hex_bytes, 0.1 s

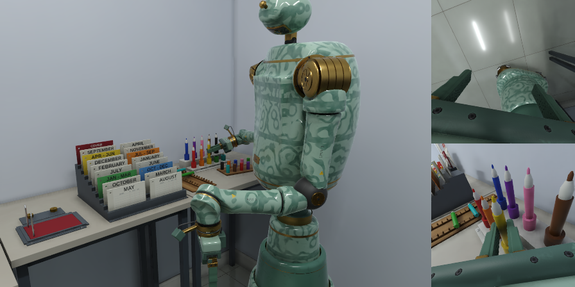R -38 433 1702, -93 31 -18, -19 0 98, 15. L -23 547 793, 0 100 0, -18 0 98, 110. Base. Camera 1321, 0 23 97, 100 1 0

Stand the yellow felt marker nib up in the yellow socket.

7CB7FB813800800800FFF800800800800800800000800800800
